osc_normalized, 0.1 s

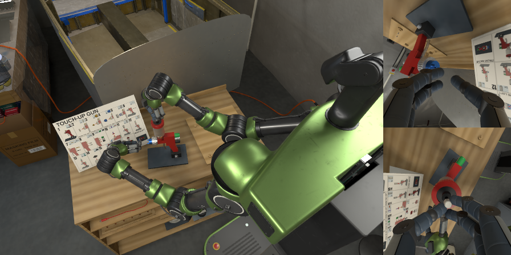R 602 233 1239, -2 0 -100, -96 -28 2, 0, tips 0 -9 144, 12 13 147, -12 3 144. L 633 344 1075, 27 -80 -54, 86 45 -25, 11, tips 0 15 146, 12 -13 146, -12 -13 147. Base. Camera -84 457 2066, 52 -32 -79, -53 -85 -1

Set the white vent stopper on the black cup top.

[0.002, 0.005, -0.003, 0.000, 0.000, 0.000, 1.00, 0.000, 0.000, 0.000, 0.000, 0.000, 0.000, 0.000, 0.000, 0.000, 0.000, 0.000, 0.000, 0.000, 0.000, 0.000, 0.82, 0.000, 0.000, 0.000, 0.000, 0.000, 0.000, 0.000, 0.000, 0.000, 0.000, 0.000, 0.000]
